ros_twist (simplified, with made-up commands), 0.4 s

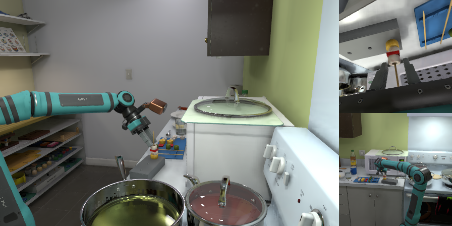R 509 247 112, 58 -19 -79, 32 95 0, 35. Base. Camera 642 -783 491, -5 97 -23, 100 5 -2

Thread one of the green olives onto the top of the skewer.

twist: {linear: {x: 0.031, y: 0.140, z: -0.027}, angular: {x: 0.00, y: -0.01, z: -0.52}}
gripper: {position: 0.035}
cmd_vel: {linear: {x: 0.000, y: 0.000}, angular: {z: 0.000}}
